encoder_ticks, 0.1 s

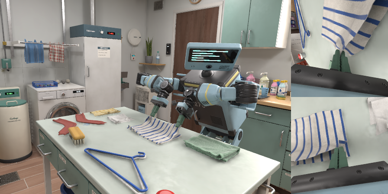R joints 132 37 -95 125 -118 86 -90, 517 -122 925, 57 0 -82, 0 -100 0, 1. L joints 135 29 -102 121 56 -90 7, 540 114 921, 65 13 -75, -75 1 -66, 2. Torso joints 336. Base. Camera 1402 835 1300, -64 -74 -20, -76 65 3
3546,2465,963,3471,703,3021,1029,1,3582,2380,885,3424,2685,1029,2123,2,336,0,0,2048

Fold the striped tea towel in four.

3527,2466,947,3499,667,3026,1059,3,3567,2384,873,3451,2652,1026,2150,0,336,0,0,2048
